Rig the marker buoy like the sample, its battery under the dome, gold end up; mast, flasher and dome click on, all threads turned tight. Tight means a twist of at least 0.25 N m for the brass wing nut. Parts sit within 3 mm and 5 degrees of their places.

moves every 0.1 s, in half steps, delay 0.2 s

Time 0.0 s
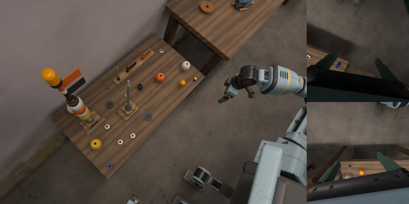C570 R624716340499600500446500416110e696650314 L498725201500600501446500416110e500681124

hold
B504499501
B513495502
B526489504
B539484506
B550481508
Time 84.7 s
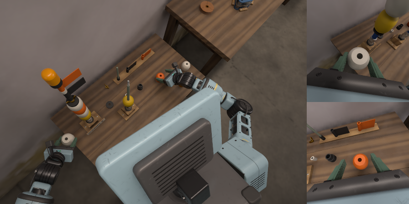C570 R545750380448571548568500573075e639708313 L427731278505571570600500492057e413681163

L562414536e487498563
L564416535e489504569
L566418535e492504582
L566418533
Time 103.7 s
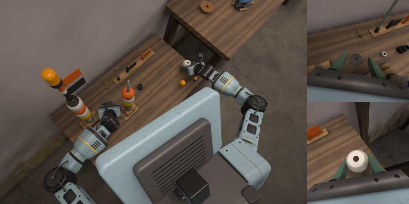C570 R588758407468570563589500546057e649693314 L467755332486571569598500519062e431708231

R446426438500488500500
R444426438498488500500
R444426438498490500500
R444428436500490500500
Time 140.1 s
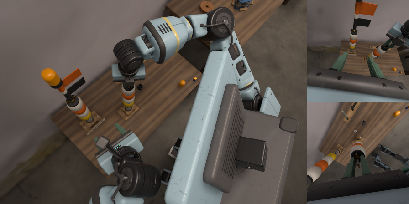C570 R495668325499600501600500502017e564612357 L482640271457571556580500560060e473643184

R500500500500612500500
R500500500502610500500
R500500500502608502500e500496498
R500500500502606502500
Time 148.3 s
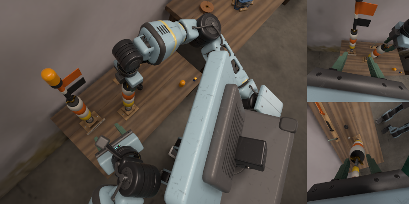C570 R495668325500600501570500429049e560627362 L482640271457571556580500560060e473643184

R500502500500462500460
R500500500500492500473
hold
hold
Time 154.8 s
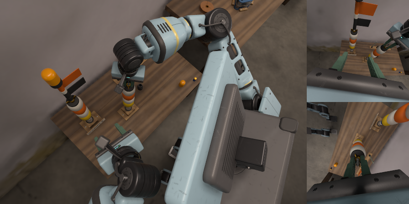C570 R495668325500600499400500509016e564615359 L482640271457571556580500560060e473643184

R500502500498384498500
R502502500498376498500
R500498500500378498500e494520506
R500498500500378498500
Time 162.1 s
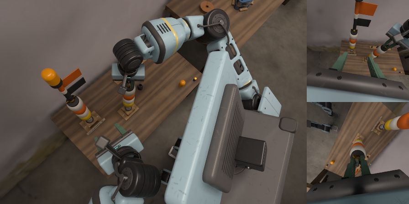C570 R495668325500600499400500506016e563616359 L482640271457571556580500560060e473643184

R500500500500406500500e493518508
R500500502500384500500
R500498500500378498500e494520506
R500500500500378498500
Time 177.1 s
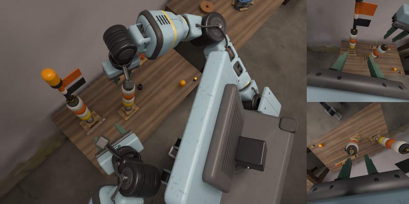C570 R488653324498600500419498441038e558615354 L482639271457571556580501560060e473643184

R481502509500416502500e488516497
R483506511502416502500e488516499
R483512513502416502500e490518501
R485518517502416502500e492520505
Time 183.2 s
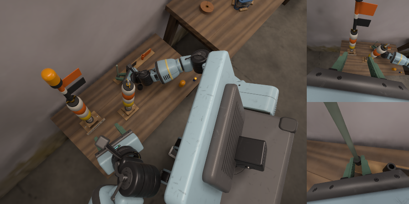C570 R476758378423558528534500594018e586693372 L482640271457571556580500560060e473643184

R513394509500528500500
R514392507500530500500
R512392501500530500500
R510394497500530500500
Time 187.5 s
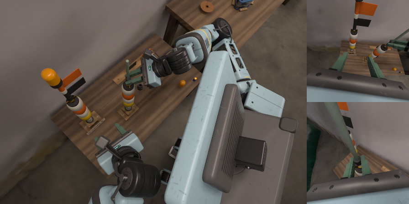C570 R493659326420559490488499599018e588651383 L482640271457571556580500560060e473643184

hold
R500510500
R502518500
R502520500500500498500
R500518500500500496500
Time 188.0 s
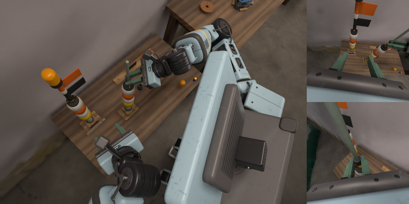C570 R493660326420559490488499599018e588651383 L482640271457571556580500560060e473643184

R500522498500500494500
R500528500501500492500
hold
hold
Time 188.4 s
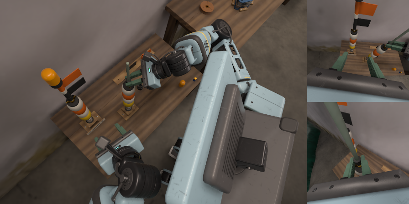C570 R493662325420559490488499599018e588653383 L482639271457571556580500560060e473643184

hold
R498520500
R498514500500500494500
R498506500500500498500
R500500500500500500500
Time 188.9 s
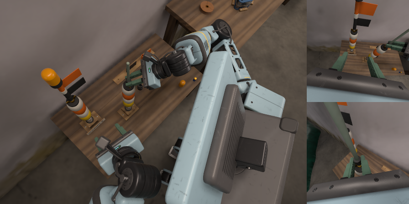C570 R493662326420559490488499599018e588653383 L482640271457571556580500560060e473643184

R500498500
R500496500
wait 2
R502498500
R502500500502500500515
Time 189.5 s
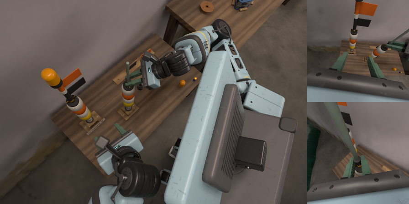C570 R493662326420559490488500599018e588653383 L481640271457571556580500560060e473643184

hold
R500502500
hold
R504500500
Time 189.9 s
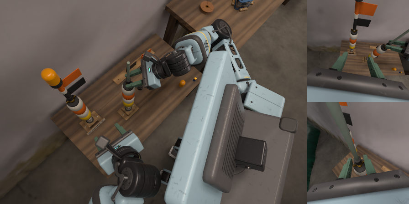C570 R493662326420559491488499599033e588653383 L482639271457571556580500560060e473643184

R524496504
R543492513500500500540
R547502545498500500540
R537514577498498500540
R523532594500496500540
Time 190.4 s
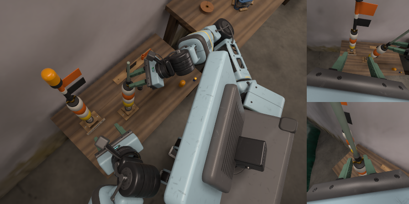C570 R496661326420559491488499599033e592652384 L481640271457571556580500560060e473643184

R517542595500496500540
R518554587500498500530
R520564580
R525576572500510502500
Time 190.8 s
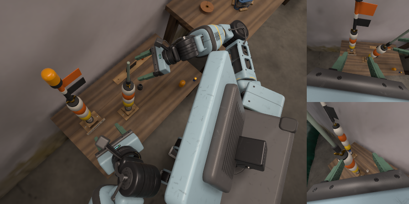C570 R504667345420559489486499599092e612656387 L482640271457571556580500560060e473643184

R528584562498522502500
R531590546500528500500
R532596532500528500500
R526600528500528502500
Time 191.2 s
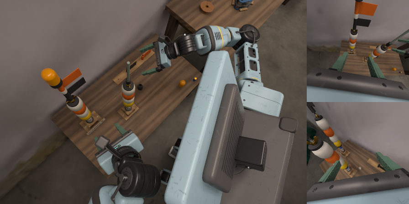C570 R508680359419558493490499600108e627659385 L482640271457571556580500560060e473643184

R518602527498526502500
R506600534500526500500e488524501
R495600540500530500500e472530504
R485594547500532500500e460546501
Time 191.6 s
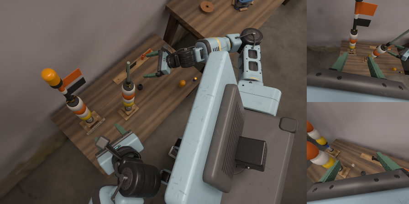C570 R514704367419557511513500599108e632662384 L482639271457571556580500560060e473643184

R478594553500534500500e452554499
R470590556500536500500
R466586558500536500500
R462582559502536500500
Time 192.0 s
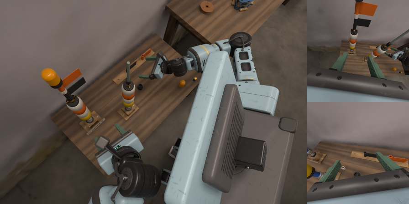C570 R512725377424558528535500594108e624671384 L482639271457571556580500560060e473643184

R460578559502536500500
R462564551500530500500
R469548540500524500500
R480528525500514500500
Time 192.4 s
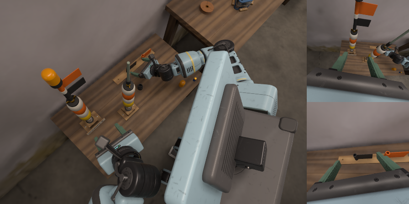C570 R504743390433558548558500581108e610684381 L482640271457571556580501560060e473643184

R489514513500506500500
R495506510500504500500
R496506506500504500500
hold
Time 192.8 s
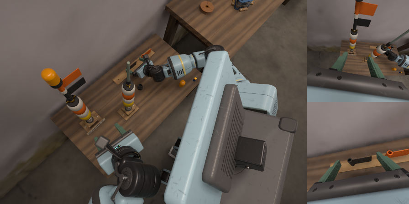C570 R500750395439558555567500574108e603690378 L481640271457571556580500560060e473643184

hold
hold
hold
hold
Re494490504
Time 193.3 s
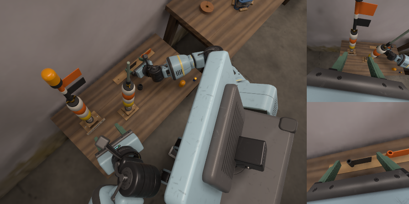C570 R499751397440558556568500573108e602691378 L482640271457571556580500560060e473643184

Re487478509
Re483472511
R500502500e483472509
Re481470509
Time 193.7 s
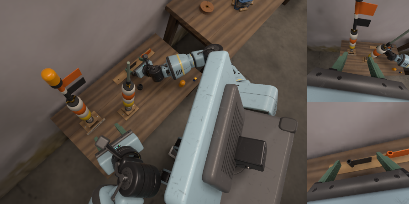C570 R499751397440558556569500573108e601688379 L482640271457571556580500560060e473643184

Re481472507
Re481470507
Re479468507
Re480470505
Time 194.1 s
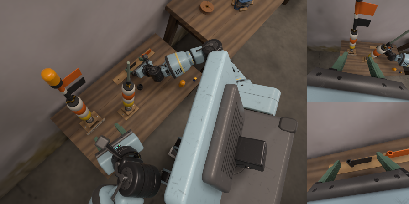C570 R499751397440558556569500573108e597682381 L482639271457571556580500560060e473643184

hold
Re492488501
hold
hold
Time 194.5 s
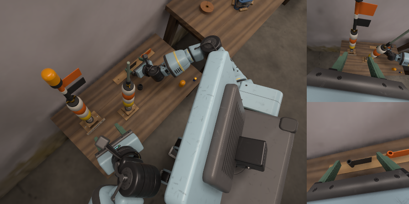C570 R499751397440558556569500573108e594677382 L482640271457571556580500560060e473643184

hold
R491514507
R485530513502500500500
R485542511
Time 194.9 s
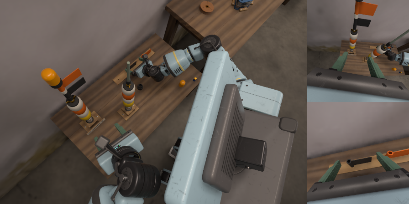C570 R499751397440558556569500573108e593676382 L482640271457571556580500560060e473643184

R491546507
R494542506
R496532504
R498516502
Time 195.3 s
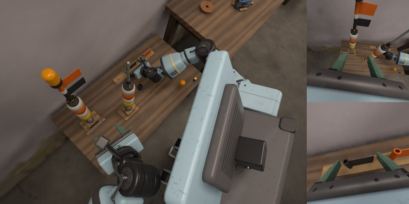C570 R496760399440557556569500573108e589681379 L482640271457571556580500560060e473643184

hold
R500500500
hold
R500500500500500500477
hold
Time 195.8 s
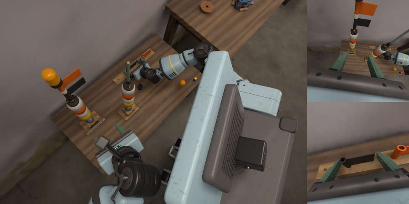C570 R496763399440557556569500573108e587684378 L482640271457571556580500560060e473643184

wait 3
R500500500500500500496
hold
hold
R500474500
R500446500
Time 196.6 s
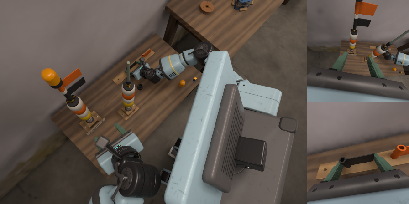C570 R496763399440557556569500573088e587684378 L482640271457571556580500560060e473643184

R500418494
R501402484e524440524
R502394474
R504396468
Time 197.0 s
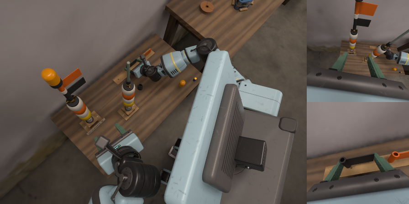C570 R496756399440557556569500573088e590678380 L482640271457571556580500560060e473643184

R502396466
R502396466
R502396466
R502398466e504454504
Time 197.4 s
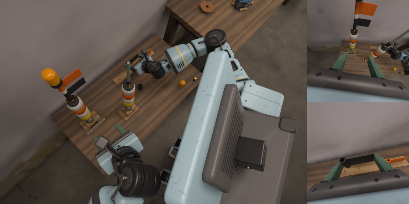C570 R496731392440557556568500573088e595667384 L482640271457571556580500560060e473643184

R500396466
R503396464
R503398464
R503398464
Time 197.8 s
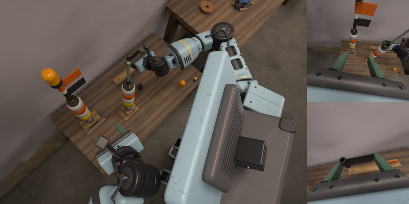C570 R497708385440557556568500573088e597658385 L482640271457571556580500560060e473643184

R501398464
R501398464e486450493 Le498500500
R503398464
R503396464
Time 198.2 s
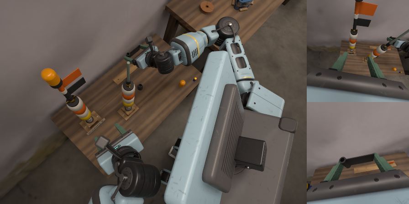C570 R497686377440557556568500573088e596650385 L482640271457571556580500560060e473643184

R503398462500502498500
R501398462
R501400460
R503400460e479444478
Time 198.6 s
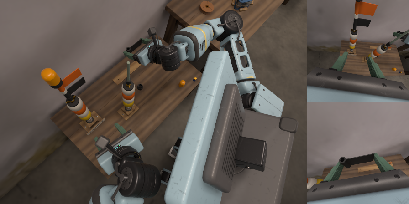C570 R498664369440558556569500573088e592639383 L482640271457571556580500560060e473643184

R503400458e478442474
R501400454e474442470
R500404446e469442464
R498410442502502500500e467442460
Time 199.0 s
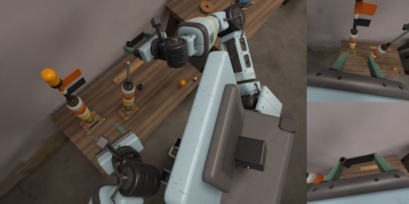C570 R499642360441558556569500573088e587628378 L482640271457571556580501560060e473644184

R499420434e463444453
R497432428e463448451
R497454436
R495474452
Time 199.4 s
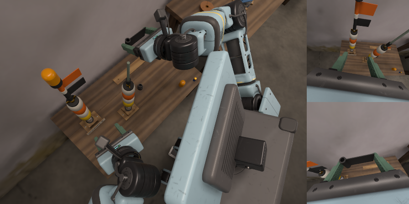C570 R499623347441558557569500572088e580615370 L482640271457571556580501560060e473643184

R496490470
R497496484
R499500492
R500500498
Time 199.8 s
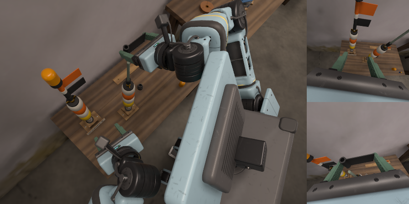C570 R498616336441558557569500572088e574609362 L482640271457571556580500560060e473643184

hold
hold
hold
hold
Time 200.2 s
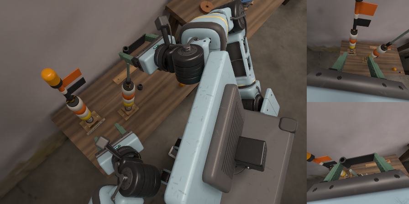C570 R498616335441558557569500572088e574609362 L482640271457571556580500560060e473643184

hold
R506508494
R513514489500502502500
R511516489
R506514494
R502512498
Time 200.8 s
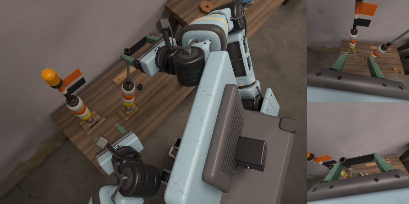C570 R499617334441557557570500572088e574609362 L482640271457571556580500560060e473643184

R500510500
R500510500
R500510500
R500510500
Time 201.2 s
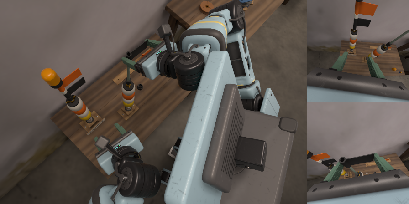C570 R500620333441557557570500572088e574610362 L482640271457571556580500560060e473643184

R500508500
hold
R500502500
hold
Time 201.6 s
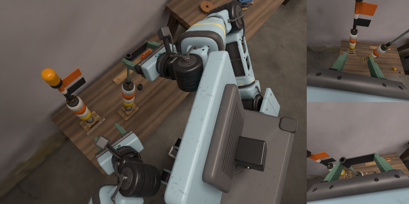C570 R500622333441557557570500571088e573611363 L482640271457571556580500560060e473643184

hold
R500516500
R500536500498500500500
R500560500
R500578500e497526516
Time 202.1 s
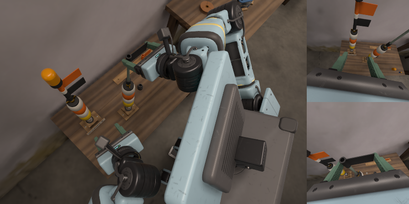C570 R500624333441557557570500571088e573611363 L482640271457571556580500560060e473643184

R500586500500498498500
R500584500
R500570500
R500556500
